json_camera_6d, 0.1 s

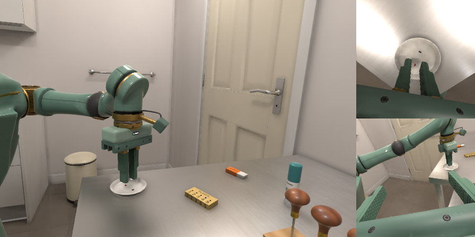R -444 -16 303, 58 5 81, 79 19 -58, 110. L -117 135 509, -4 98 18, -59 12 -80, 16. Camera 269, 4 -98 -19
{"right": {"position": [-0.444, -0.016, 0.303], "rotation": [0.186, -0.980, -0.074, 0.794, 0.194, -0.577], "gripper": 0.110}, "left": {"position": [-0.117, 0.135, 0.509], "rotation": [0.808, 0.132, -0.575, -0.589, 0.122, -0.799], "gripper": 0.016}}

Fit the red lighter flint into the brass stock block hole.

{"right": {"position": [-0.445, -0.016, 0.303], "rotation": [0.185, -0.980, -0.074, 0.794, 0.194, -0.577], "gripper": 0.110}, "left": {"position": [-0.118, 0.146, 0.511], "rotation": [0.798, 0.135, -0.588, -0.602, 0.119, -0.789], "gripper": 0.016}}
